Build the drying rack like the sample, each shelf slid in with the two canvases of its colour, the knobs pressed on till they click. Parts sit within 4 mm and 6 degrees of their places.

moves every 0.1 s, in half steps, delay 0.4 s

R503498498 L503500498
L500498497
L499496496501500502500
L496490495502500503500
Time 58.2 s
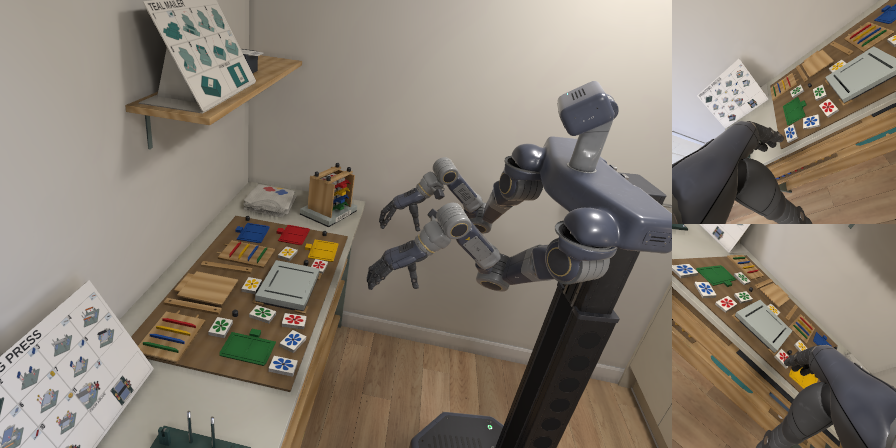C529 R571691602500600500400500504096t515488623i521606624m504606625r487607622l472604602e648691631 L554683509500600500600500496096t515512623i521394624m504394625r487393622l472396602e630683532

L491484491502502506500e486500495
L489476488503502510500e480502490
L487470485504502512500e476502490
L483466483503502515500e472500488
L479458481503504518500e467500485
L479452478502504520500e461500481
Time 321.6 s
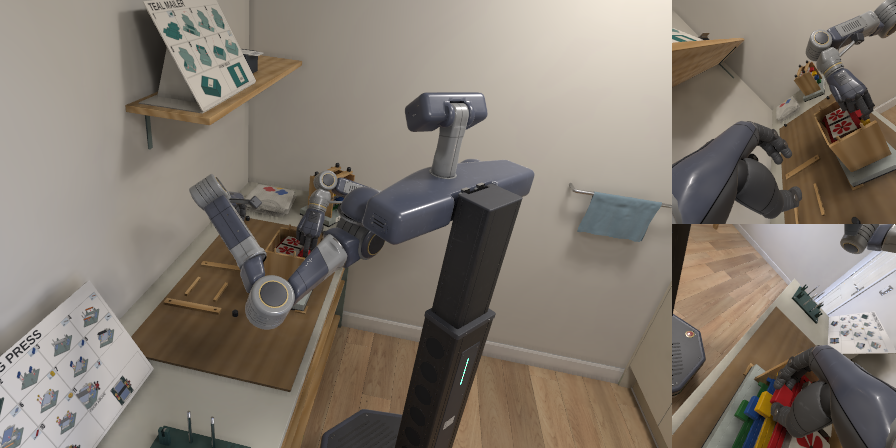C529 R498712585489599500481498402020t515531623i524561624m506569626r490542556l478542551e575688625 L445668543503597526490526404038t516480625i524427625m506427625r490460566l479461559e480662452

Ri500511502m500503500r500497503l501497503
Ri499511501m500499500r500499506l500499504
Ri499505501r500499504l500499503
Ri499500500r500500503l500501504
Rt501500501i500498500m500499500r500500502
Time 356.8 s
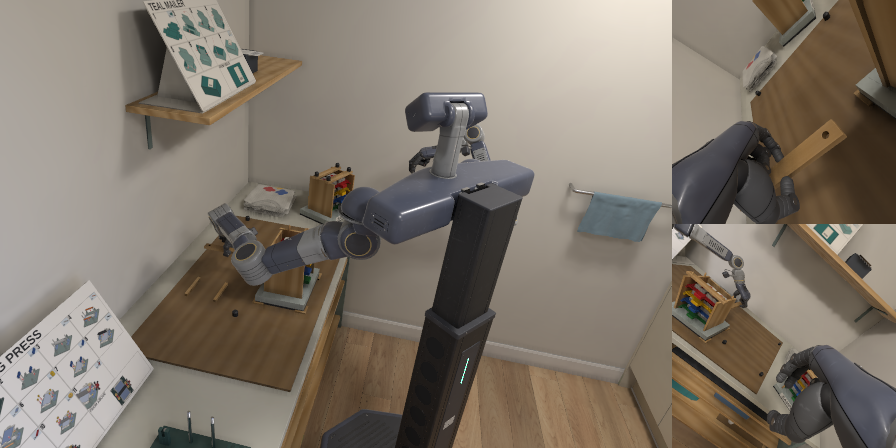C529 R593668662474597502404474510037t515521624i524572625m507572625r490540566l479539560e660682618 L428734611484599504480501402010t518471607i518436608m506455563r490458556l478458551e462680515

L556420474498554497500t500489495i502513493
L558430475498556497500
L558442475499556496500
L558452475499556496500e495474521
L558462475498556497500e496474525
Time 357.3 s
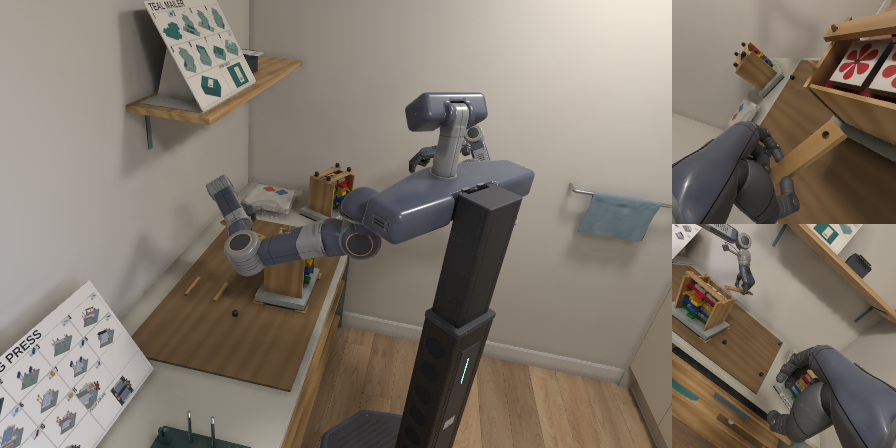C529 R593668662474597502404474510037t515521624i524572625m507572625r490540566l479539560e660681618 L442707605489599509438500421010t518471607i518436608m506455563r490457556l478458551e457669511

L558472475498556497500e498482528
L558480475498556497500e501488529
L558488475498556497500e504496529
L556498474498554497500e504498526
L551508478498550497500e501486519
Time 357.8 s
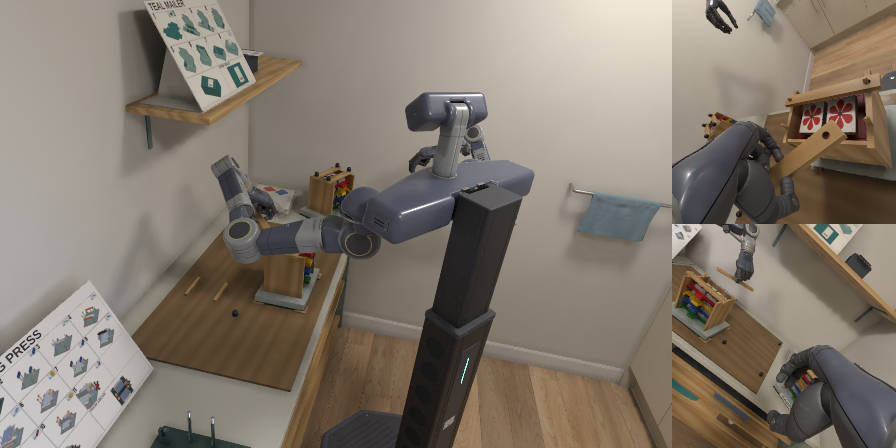C529 R593668662474597502404474510037t515521624i524572625m507572625r490540566l479539560e660681618 L456696599496599512409501458010t517471607i518436608m506455563r490457556l478458551e456664515

L543516481498542497500t500491496i502511494e498474514
L531524485498528497500t500495497i502508496e499482508
L517526490499516498500t499496498i501507497e501496504
L508516494502508499500e501502504
hold
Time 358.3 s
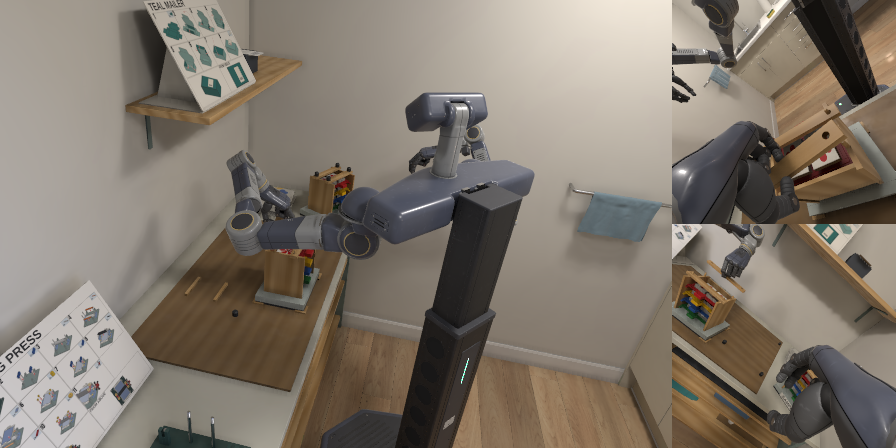C529 R593668662474597502404474510037t515521624i524572625m507572625r490540566l479539560e660682618 L471695593504599510400503507010t517471607i518436608m506455563r490457556l478458551e456662521

hold
hold
hold
hold
L498500497
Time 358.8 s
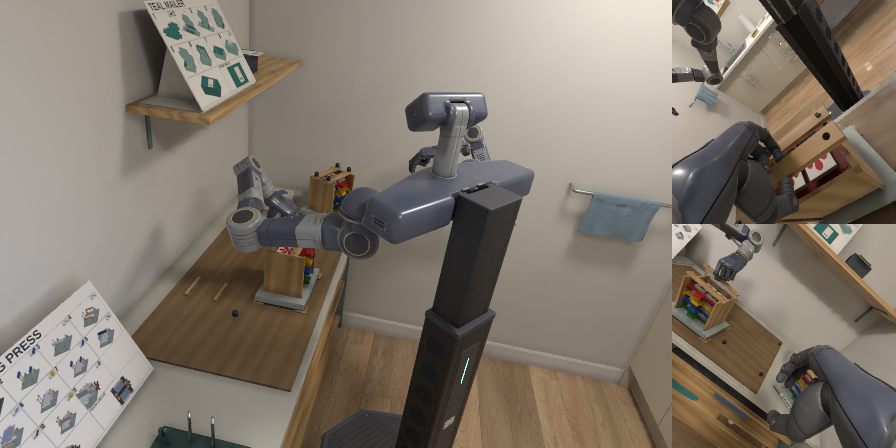C529 R593668662474597502404474510037t515521624i524572625m507572625r490540566l479539560e660682618 L475699591506599509402504518010t517471607i518436608m506455563r490457556l478458551e456660521

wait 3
L500508497499498498500
L500518497499496498500
L500520497
L500516497
L500512497502500499500
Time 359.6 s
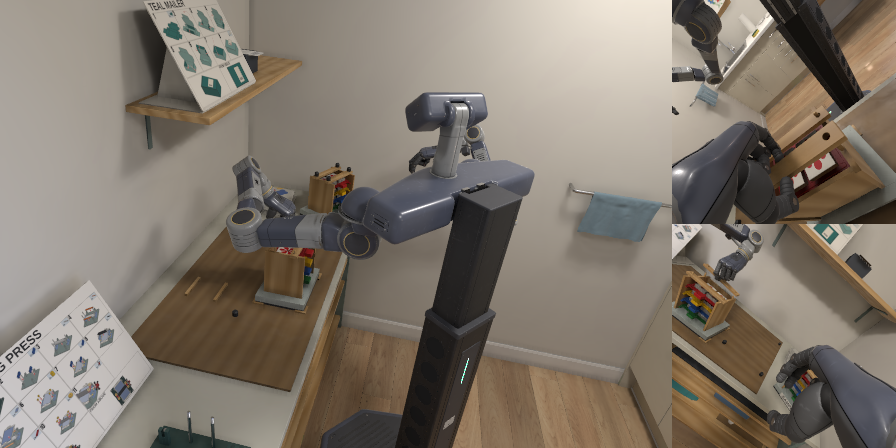C529 R593668662474597502404474510037t515521624i524572625m507572625r490540566l479539560e660682618 L474700591506599509402504518010t517471607i518436608m506455563r490457556l478458551e456660521

L500510497504500499500
L500510497504500499500
L500510497504500499500
L500512497506500498500
L500512497506500498500
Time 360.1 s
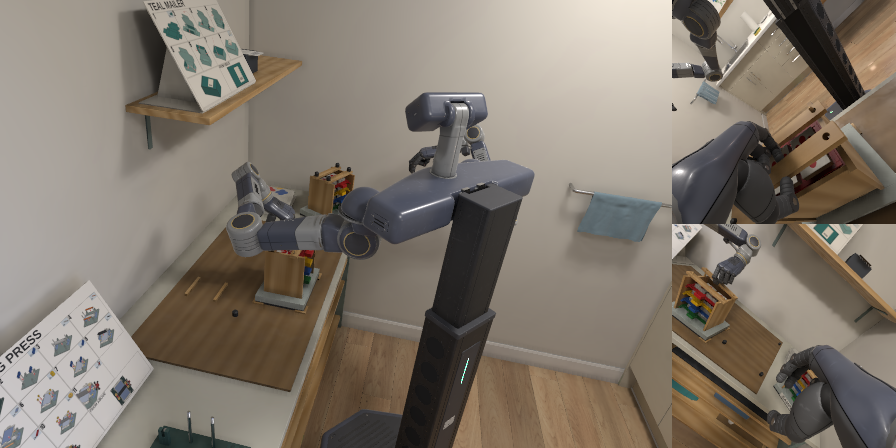C529 R593668662474597502404474510037t515521624i524572625m507572625r490540566l479539560e660682618 L474705591507599510401505516010t517471607i518436608m506455563r490457556l478458551e457663520

L500510497
L500506497
L500504497
hold
hold
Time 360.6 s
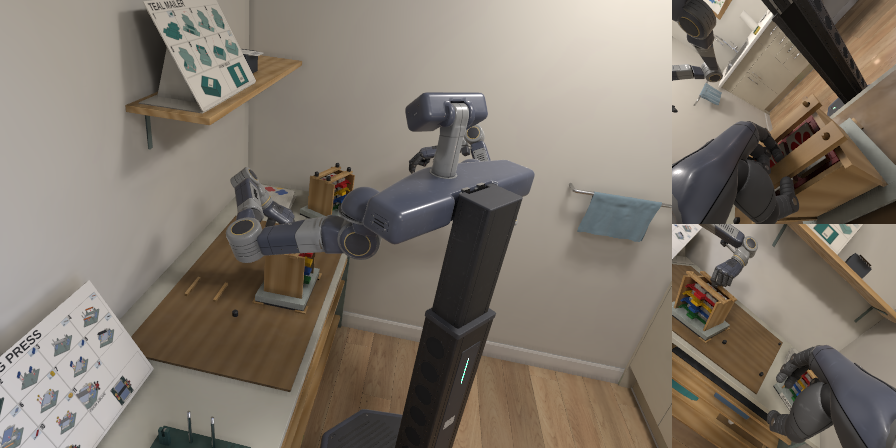C529 R593668662474597502404474510037t515521624i524572625m507572625r490540566l479539560e660682618 L475708591508599514402506517010t517471607i518436608m506455563r490457556l478458551e457666519

Lt500498499i501504498
Lt501500500i500501500
Lt500502500i500499500
Lt500503500i500497500
Lt499504500i499496500
Lt499506500i499494500m500501503r500501502l500501501
Lt499503500m500501507r501503503l501503503
Lt500501500i500498499m500502507r500501505l500501504
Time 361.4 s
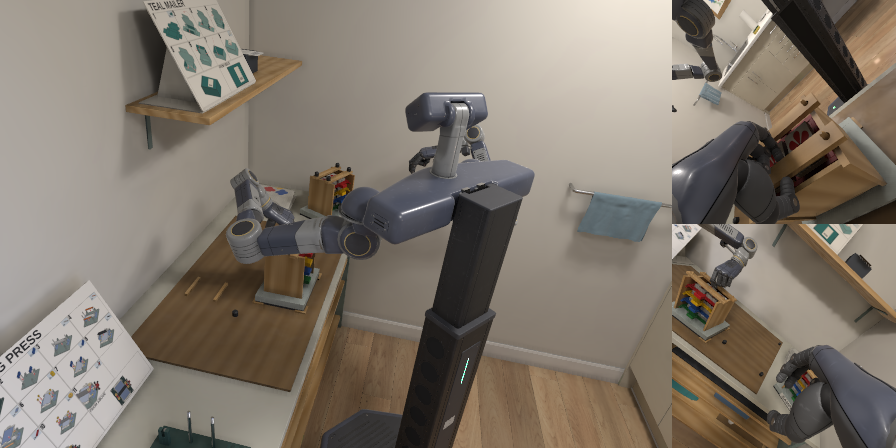C529 R593668662474597502404474510037t515521624i524572625m507572625r490540566l479539560e660682618 L475709591508599514402506517012t517472607i517435608m506455563r490457556l478458551e457666518

Lm500500506r500501504l500501503
Lm500500505l500499504
Lr500500502l501501504
Lr500500502l501501504
Lr500500502
